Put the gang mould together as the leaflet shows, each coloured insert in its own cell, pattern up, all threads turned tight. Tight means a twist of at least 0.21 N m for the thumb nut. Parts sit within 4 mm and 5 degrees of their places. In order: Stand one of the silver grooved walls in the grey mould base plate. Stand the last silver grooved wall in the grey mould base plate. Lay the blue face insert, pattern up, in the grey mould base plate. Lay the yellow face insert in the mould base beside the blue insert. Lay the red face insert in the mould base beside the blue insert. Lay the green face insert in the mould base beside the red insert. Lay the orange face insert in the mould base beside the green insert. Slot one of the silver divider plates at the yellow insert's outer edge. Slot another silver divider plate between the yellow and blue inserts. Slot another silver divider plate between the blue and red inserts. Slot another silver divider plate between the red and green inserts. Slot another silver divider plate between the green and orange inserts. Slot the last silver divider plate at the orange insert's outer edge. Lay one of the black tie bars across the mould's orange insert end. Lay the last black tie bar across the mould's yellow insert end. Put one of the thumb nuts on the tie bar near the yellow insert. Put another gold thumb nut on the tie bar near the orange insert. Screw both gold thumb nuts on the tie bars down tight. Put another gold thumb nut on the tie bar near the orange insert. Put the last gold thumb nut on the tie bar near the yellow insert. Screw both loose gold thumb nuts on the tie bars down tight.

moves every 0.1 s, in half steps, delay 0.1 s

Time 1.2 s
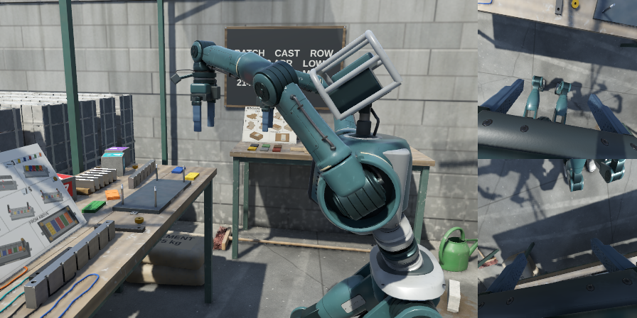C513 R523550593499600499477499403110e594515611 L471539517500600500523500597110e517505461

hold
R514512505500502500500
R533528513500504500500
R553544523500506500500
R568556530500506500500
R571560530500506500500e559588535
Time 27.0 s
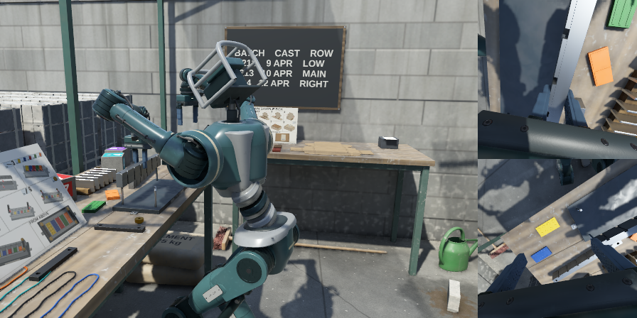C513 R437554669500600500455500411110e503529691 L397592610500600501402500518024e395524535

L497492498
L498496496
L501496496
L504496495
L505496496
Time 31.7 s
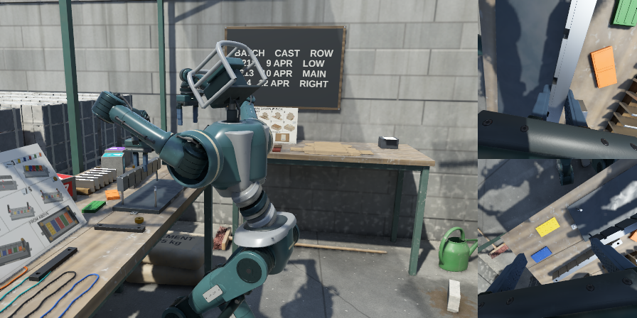C513 R437554670500600500455500411110e503529691 L397596611500600501401500517024e394526536

hold
L501494496
hold
L502492497
hold
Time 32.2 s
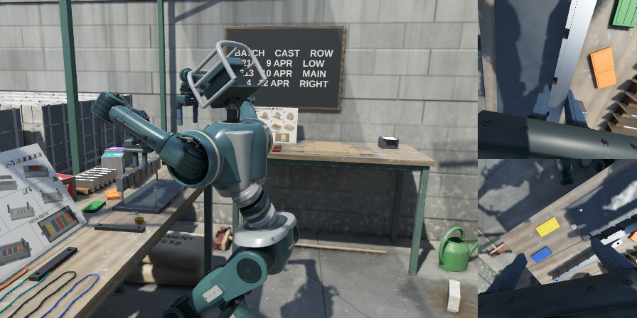C513 R437554670500600500455500411110e503529691 L397596610500600501401500517024e394526535

L503494500
L502496501
hold
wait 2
L502494501
L500498500
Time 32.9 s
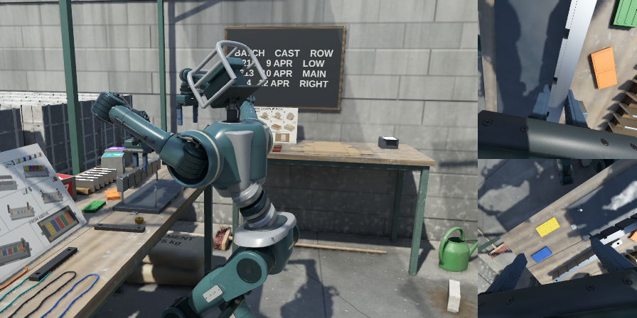C513 R437554669500600500455500411110e503529691 L397596610500600501401500517024e394526536

L500500500
L501500498
hold
hold
hold
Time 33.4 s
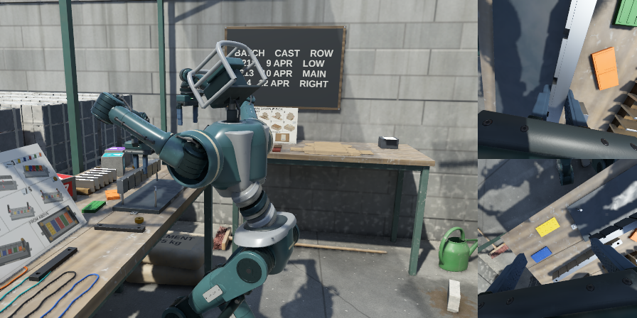C513 R437554669500600500455500411110e503529691 L397598610500600501401500517024e394527536

L500514500
L500538500e495512509
L501546498e494516511
L501540498e494516511
L501526498e495512509
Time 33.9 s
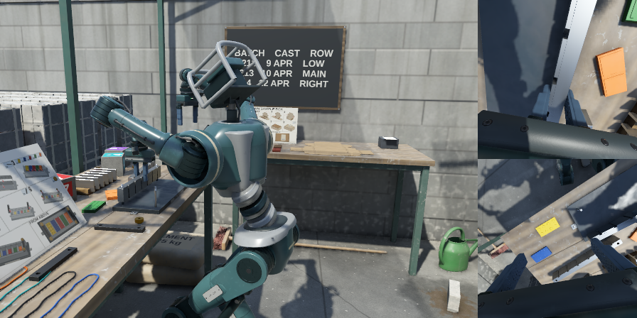C513 R437554670500600500455500411110e503529691 L397607610500600501401500517024e393529537

L500514500e498508506
L500504500e499504504
Le500502503
hold
hold
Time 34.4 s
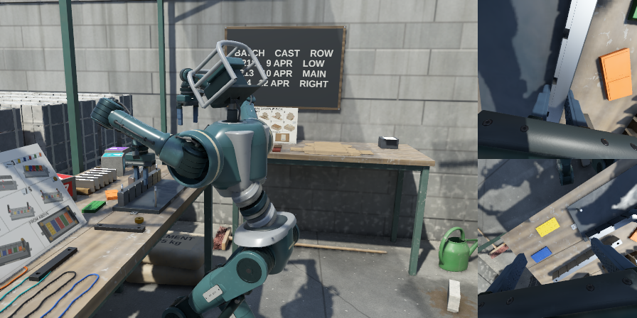C513 R437554669500600500455500411110e503529691 L397610610500600501401500517024e392531538

R492502501500518500460e501486493 L500506500500500500540
R483506502500538500460 L500502500
R475506503500554500460e491480488 L501500498
R472510504500564500460e484482488 L501492498
R469508504502568501462e483486489 L501470498
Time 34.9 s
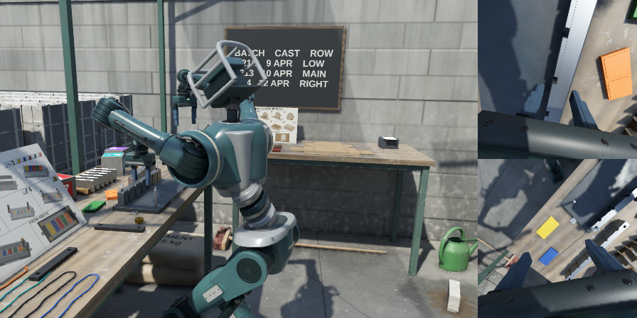C513 R433556670500600500430500429088e502526689 L397610610500600501401499517049e392531538

R469510504502570501500e480488490 L500448497
R469510504500570500500e481488488 L494440485500508500500
R469510504500570500500 L487440467500516500500
R468508503502572501500 L482440445500524500500
R468510503502572501500 L478442430500532500500
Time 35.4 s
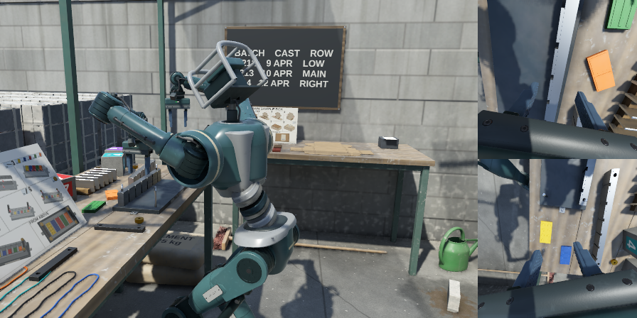C513 R424558671500600500401501488054e496522686 L396595605500600501403499525064e393526532

R469510504500570500500 L476444423498536499500
R469510504500570500500e479486484 L473442421498538499500
R469510504500570503500e481484482 L473442424500536500500
R469508504502570501500e478490486 L474442422499536502500
R469508504500570500500e473500489 L473444424497536500500
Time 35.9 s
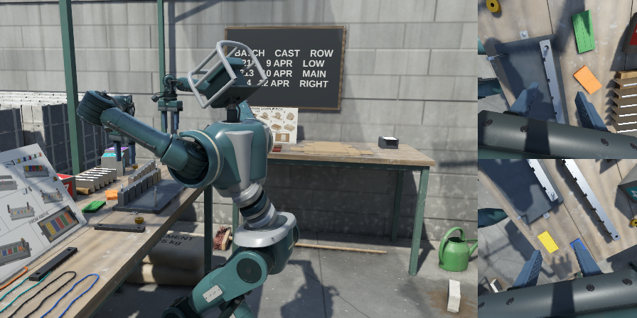C513 R416561672500600500415500553054e490519682 L389579584500600502417499556064e394524510

R469510504500570500500 L473442424498536499500
R469512504502570501500 L473442424498536499500e518504441
R470510502502570501500 L473442424499536502500e520502445
R470510502500570500500 L475444425499536502500e518506451
R469510504500570500500 L475446428500534500500e516508457
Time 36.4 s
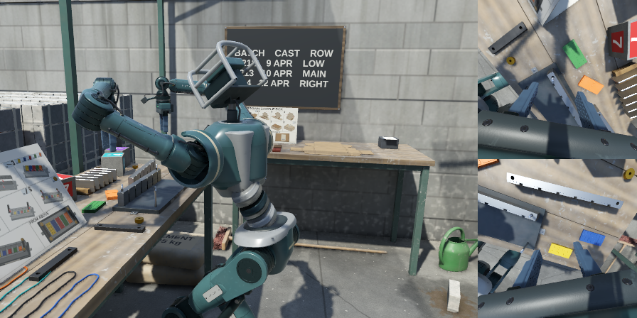C513 R408564673500600500466500594054e483518678 L381563563500600501441499581064e398526492

R468510505502572501500 L478456440500528500500
R469510504502572501500 L486468456497520500500
R469510504500570500500 L493484477497512500500
R469510504500570500500
R469510504500572500500e469514488 L499500502
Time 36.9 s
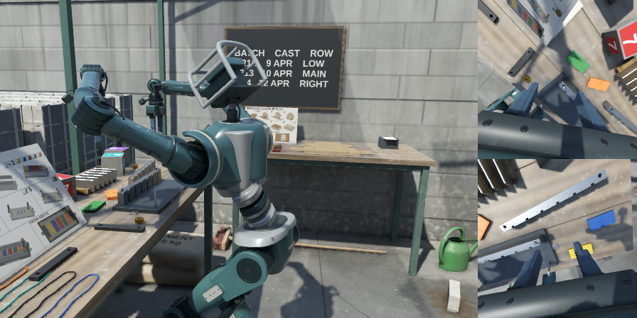C513 R398567674500600500539500592054e473518672 L377555551500600500458500591064e401528484

R469510504502570501500e469520491
R469510504502570501500
R469510504500570500500
R468510503500572500500
R468512505500572500500e464522485
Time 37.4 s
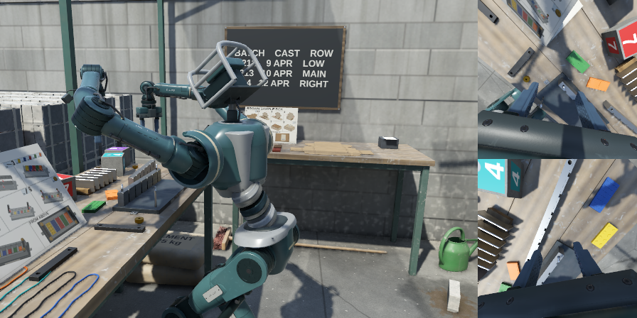C513 R390569675500600500584500554054e466522669 L377555551500600500458500591064e401528485

R469512504500570500500e465524486
R472516504502566501500
R478524503503550500500
R486526502501532498500
R493518502500516500500
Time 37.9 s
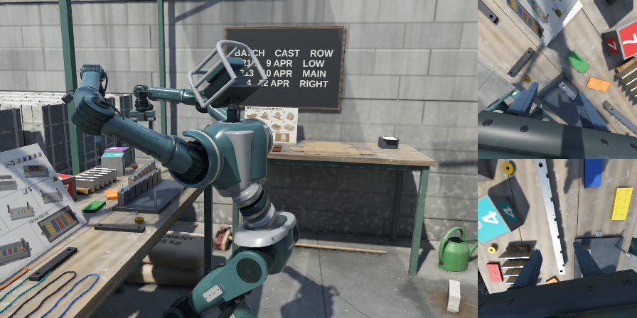C513 R383574676500600500600500500054e457527665 L377555551500600500458500591064e401527485

hold
hold
hold
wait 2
R498524499510500500500e501506508
R494552498518498499500e503514512
